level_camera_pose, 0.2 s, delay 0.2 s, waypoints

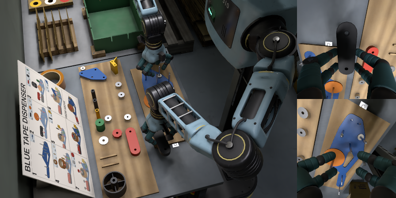R 17 965 874, 4 100 -4, 77 0 63, 37, tips 19 -26 111, 19 27 111, -19 26 111, -19 -26 111. L 27 980 597, 0 100 0, -94 0 -34, 30, tips 18 23 130, 19 -23 131, -19 -23 131, -19 23 130. Base. Camera 1063, -1 79 61, 100 1 0
R504741469504600496577500563037t500500500i500500500m500500500r500500500 L507745399500600500406500466030t500500500i500500500m500500500r500500500 B500500500

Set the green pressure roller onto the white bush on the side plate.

R474746434505598479598500521037t500499501m500500499 L522740419500600500407500463015t500486496i500522492m500521492r500478492 B500499500
